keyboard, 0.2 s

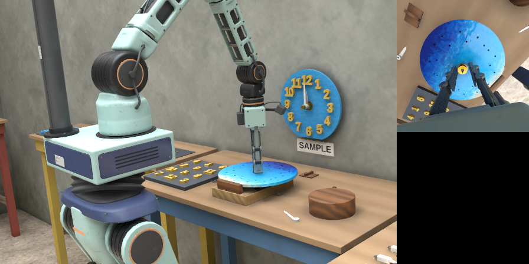R 142 454 1546, 0 100 -1, -1 -1 -100, 34. Base. Camera 535, -2 21 98, 100 8 0

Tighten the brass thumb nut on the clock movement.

> w1 q24
